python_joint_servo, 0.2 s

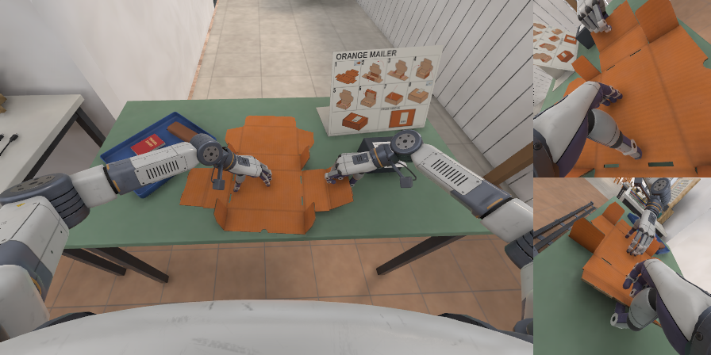R joints 40 52 -52 84 110 -65 -78, 507 -226 822, 1 21 -98, 4 98 21, 12, tips 16 27 105, 18 65 104, 7 43 71, -10 40 64, -21 39 57. L joints 57 36 -80 90 82 -46 -32, 520 51 795, 2 -2 -100, -22 97 -3, 96, tips 15 8 124, 21 -102 125, 4 -103 125, -12 -102 121, -28 -101 104. Torso joints 702. Base. Head 0 55. Camera 118 0 1403, 58 0 -81, 0 -100 0
right.servo_j([0.696, 0.906, -0.908, 1.472, 1.925, -1.134, -1.354])
right.gripper.move(0.012)
right.move_thumb(0.016, 0.027, 0.105)
right.move_index(0.018, 0.065, 0.104)
right.move_middle(0.007, 0.043, 0.071)
right.move_ring(-0.010, 0.040, 0.064)
right.move_little(-0.021, 0.039, 0.057)
left.servo_j([0.989, 0.621, -1.392, 1.576, 1.426, -0.795, -0.555])
left.gripper.move(0.096)
left.move_thumb(0.015, 0.008, 0.124)
left.move_index(0.021, -0.102, 0.125)
left.move_middle(0.004, -0.103, 0.125)
left.move_ring(-0.012, -0.102, 0.121)
left.move_little(-0.028, -0.101, 0.104)
torso.move(0.702)
base.move(0.000, 0.000, 0.000)
head.move(0.003, 0.953)

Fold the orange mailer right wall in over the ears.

right.servo_j([0.674, 0.890, -0.881, 1.435, 1.979, -1.144, -1.409])
right.gripper.move(0.002)
right.move_thumb(0.018, 0.035, 0.102)
right.move_index(0.019, 0.060, 0.103)
right.move_middle(0.007, 0.043, 0.068)
right.move_ring(-0.010, 0.040, 0.061)
right.move_little(-0.020, 0.040, 0.055)
left.servo_j([0.978, 0.605, -1.406, 1.539, 1.430, -0.803, -0.572])
left.gripper.move(0.081)
left.move_thumb(0.015, -0.005, 0.126)
left.move_middle(0.004, -0.092, 0.127)
torso.move(0.701)
